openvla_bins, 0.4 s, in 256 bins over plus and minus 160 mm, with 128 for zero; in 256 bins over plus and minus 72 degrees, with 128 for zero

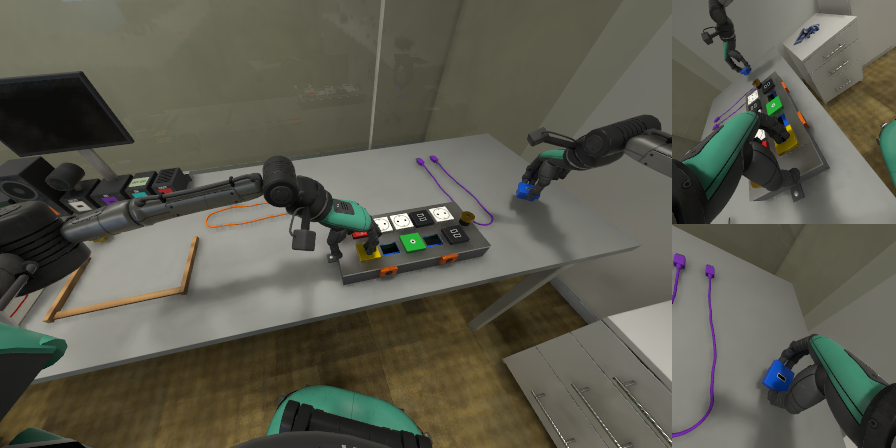R 510 -94 588, 4 66 75, 39 -70 60, 40, tips 17 18 125, 23 74 125, 6 73 126, -10 44 54, -22 43 49. L 38 55 475, 8 67 74, -97 21 -9, 49, tips 15 -15 124, 24 -79 126, 6 -78 125, -10 -41 66, -21 -39 59. Base. Head 12 40. Camera 1263, -3 -66 -75

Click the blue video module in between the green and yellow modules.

73 128 94 128 121 120 66 128 140 125 127 123 127 128 123 127 129 127 129 128 127 129 75 102 111 130 107 106 160 128 130 128 127 132 127 128 131 126 128 128 128 128 128 128 128 128 128 128 128
